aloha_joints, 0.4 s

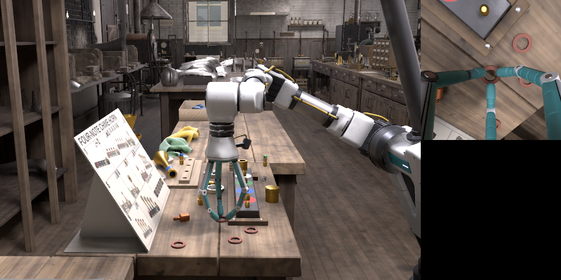R joints 137 16 -98 97 116 -87 -16, 624 53 40, 0 0 -100, -8 100 0, 20, tips 0 -16 198, 14 9 198, -14 8 198. Torso joints 128. Base. Camera 728 1133 471, -7 -97 -22, -100 7 -1
[2.384, 0.276, -1.703, 1.685, 2.029, -1.526, -0.283, 0.11, 0.000, -0.016, 0.198, 0.014, 0.009, 0.198, -0.014, 0.008, 0.198, 0.128, 0.000, 0.000, 0.000]

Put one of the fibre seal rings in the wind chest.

[2.513, 0.517, -1.735, 1.875, 2.113, -1.558, -0.052, 0.03, 0.000, -0.008, 0.196, 0.004, 0.003, 0.195, -0.004, 0.002, 0.195, 0.127, 0.000, 0.000, 0.000]
